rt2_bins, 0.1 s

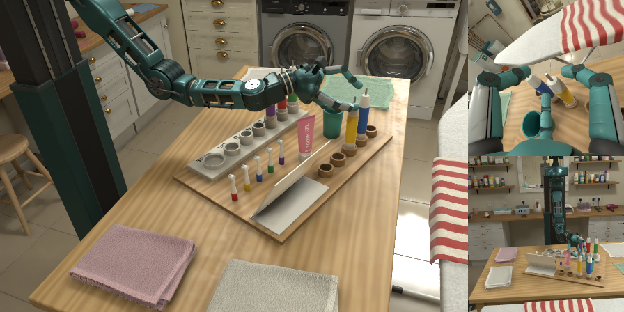R 789 45 172, 91 19 -38, -22 -56 -80, 55, tips 0 -36 153, 31 18 152, -31 18 152. Base. Camera 840 -862 635, -32 75 -58, 94 34 -8

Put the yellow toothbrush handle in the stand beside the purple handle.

0 128 128 119 128 128 128 160 128 128 128 128 128 128 128 128 128 128 128 128
